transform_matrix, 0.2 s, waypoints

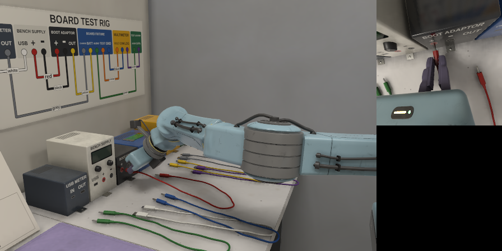R 795 74 53, 70 0 -71, 0 -100 0, 9. Base. Camera 279 797 393, 42 -88 -24, -90 -43 0
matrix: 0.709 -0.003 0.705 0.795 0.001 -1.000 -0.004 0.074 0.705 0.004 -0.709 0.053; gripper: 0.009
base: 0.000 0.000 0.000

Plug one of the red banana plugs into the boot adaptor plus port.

matrix: 0.709 -0.001 0.705 0.804 0.001 -1.000 -0.003 0.074 0.705 0.003 -0.709 0.053; gripper: 0.000
